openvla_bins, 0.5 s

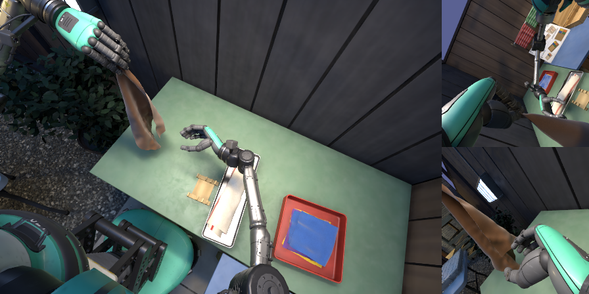R -123 -23 678, -98 15 16, -7 -90 43, 37, tips 15 21 124, 21 73 125, 4 73 125, -12 73 122, -27 75 109. L -247 -192 489, 52 38 77, -62 -45 64, 0, tips 12 -42 124, 23 -46 124, 4 -51 126, -13 -47 122, -28 -48 109. Base. Camera 1560, 5 -43 -90

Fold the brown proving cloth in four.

129 119 133 128 128 131 99 128 128 128 128 128 128 128 128 128 128 128 128 128 128 128 128 127 126 131 108 87 2 128 128 128 128 128 128 128 128 128 128 128 128 128 128 128 128 128 128
